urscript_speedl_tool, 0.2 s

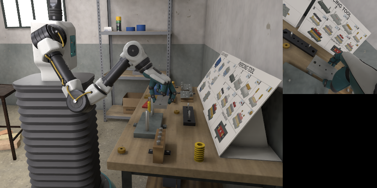R 77 276 847, 1 100 -1, 98 -1 -19, 44, tips 15 22 124, 23 81 125, 6 81 125, -10 42 56, -22 42 51. Base. Camera 411, 0 28 96, 100 1 0

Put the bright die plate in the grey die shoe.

speedl(in_tool([0.077, -0.171, 0.065, 0.02, 0.01, -0.09]), a=5)
rq_move(178)
set_thumb([0.000, 0.000, 0.000])
set_index([0.000, 0.000, 0.000])
set_middle([0.000, 0.000, 0.000])
set_ring([0.000, 0.000, 0.000])
set_little([0.000, 0.000, 0.000])
set_base([0.000, 0.000, 0.00])
